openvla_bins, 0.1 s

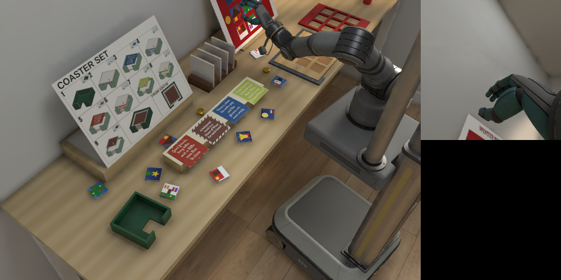R 112 -442 1435, -73 -32 61, -12 -81 -57, 25, tips 13 21 104, 18 58 105, 3 58 106. Base. Camera 1094, 0 -65 -76

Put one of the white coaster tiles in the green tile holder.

128 130 132 138 132 109 77 128 128 128 128 128 128 128 128 128 128 128 128
